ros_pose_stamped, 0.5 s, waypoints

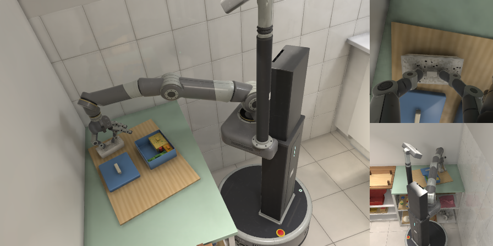R 670 464 69, 5 -2 -100, -31 -95 0, 33, tips 0 -29 176, 30 124 157, 0 27 178, -30 124 157. Base. Camera -412 986 1019, 53 -56 -64, -80 -58 -16
pose: {position: {x: 0.6698, y: 0.4644, z: 0.0686}, orientation: {x: 0.987, y: -0.157, z: 0.025, w: 0.004}}
gripper: {position: 0.0330}
thumb: {thumb_x: 0.0000, thumb_y: -0.0294, thumb_z: 0.1756}
index: {index_x: 0.0303, index_y: 0.1238, index_z: 0.1574}
middle: {middle_x: 0.0000, middle_y: 0.0269, middle_z: 0.1780}
ring: {ring_x: -0.0303, ring_y: 0.1243, ring_z: 0.1570}
base: {forward: 0.0000, left: 0.0000, turn_left: 0.000}

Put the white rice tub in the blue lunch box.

pose: {position: {x: 0.6697, y: 0.4640, z: 0.0656}, orientation: {x: 0.987, y: -0.157, z: 0.025, w: 0.005}}
gripper: {position: 0.0232}
thumb: {thumb_x: 0.0000, thumb_y: -0.0242, thumb_z: 0.1757}
index: {index_x: 0.0303, index_y: 0.1241, index_z: 0.1571}
middle: {middle_x: 0.0000, middle_y: 0.0205, middle_z: 0.1780}
ring: {ring_x: -0.0303, ring_y: 0.1242, ring_z: 0.1573}
base: {forward: 0.0003, left: 0.0000, turn_left: 0.000}
